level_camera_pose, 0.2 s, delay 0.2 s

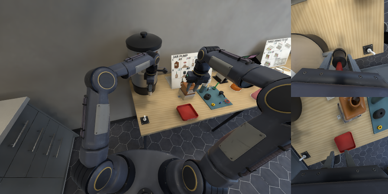R 286 437 428, 0 100 0, 100 0 -6, 32. L 35 499 513, 0 100 0, -11 0 -99, 47. Base. Camera 672, 0 77 64, 100 0 0
R571609357500600500600500494032 L509625378500600500489500401047 B500500500

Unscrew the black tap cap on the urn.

L509625378500600500488500401000
